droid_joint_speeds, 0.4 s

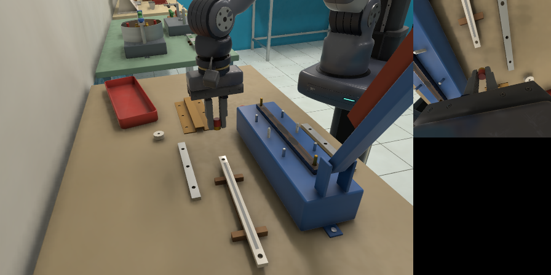R joints 3 51 67 0 63 -64, 605 -23 80, -1 1 -100, 88 -48 -1, 17. Torso joints 496. Base. Camera 983 391 399, -54 -65 -54, -74 67 -5

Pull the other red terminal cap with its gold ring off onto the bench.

[0.01, 0.23, 0.06, 0.00, -0.29, -0.02, 1.00, 0.000, 0.000, 0.000, 0.000]
